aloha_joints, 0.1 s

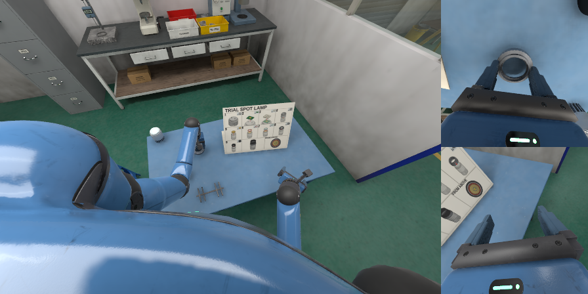R joints -12 -21 127 -29 -65 -143, 452 -237 159, 70 -30 -64, -39 -92 0, 94. L joints 12 15 83 0 -98 18, 519 312 47, 0 0 -100, -51 86 0, 65. Torso joints 788. Base. Camera 96 21 849, 50 16 -85, 31 -95 0
[0.217, 0.261, 1.455, 0.002, -1.717, 0.317, 0.69, -0.207, -0.368, 2.223, -0.502, -1.134, -2.493, 1.00, 0.788, 0.000, 0.000, 0.000]

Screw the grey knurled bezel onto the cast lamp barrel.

[0.271, 0.278, 1.501, 0.002, -1.781, 0.568, 0.58, -0.208, -0.368, 2.223, -0.502, -1.135, -2.492, 1.00, 0.788, 0.000, 0.000, 0.000]
